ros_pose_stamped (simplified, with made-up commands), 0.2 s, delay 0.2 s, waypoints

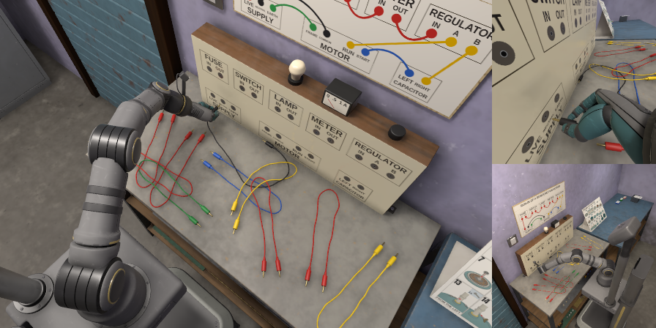R 632 215 874, 71 19 -68, 1 -97 -26, 2, tips 13 30 104, 13 51 106, 6 37 55. Base. Camera 144 -317 1739, 39 32 -86, 62 -78 0
pose: {position: {x: 0.6323, y: 0.2153, z: 0.8737}, orientation: {x: -0.915, y: 0.047, z: -0.382, w: 0.123}}
gripper: {position: 0.0018}
thumb: {thumb_x: 0.0135, thumb_y: 0.0297, thumb_z: 0.1041}
index: {index_x: 0.0132, index_y: 0.0507, index_z: 0.1057}
middle: {middle_x: 0.0058, middle_y: 0.0374, middle_z: 0.0549}
base: {forward: 0.0000, left: 0.0000, turn_left: 0.000}

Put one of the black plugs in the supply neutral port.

pose: {position: {x: 0.6478, y: 0.2159, z: 0.8756}, orientation: {x: -0.916, y: 0.059, z: -0.380, w: 0.115}}
gripper: {position: 0.0000}
thumb: {thumb_x: 0.0145, thumb_y: 0.0377, thumb_z: 0.1021}
index: {index_x: 0.0142, index_y: 0.0427, index_z: 0.1037}
middle: {middle_x: 0.0058, middle_y: 0.0374, middle_z: 0.0540}
base: {forward: -0.0001, left: 0.0001, turn_left: 0.000}
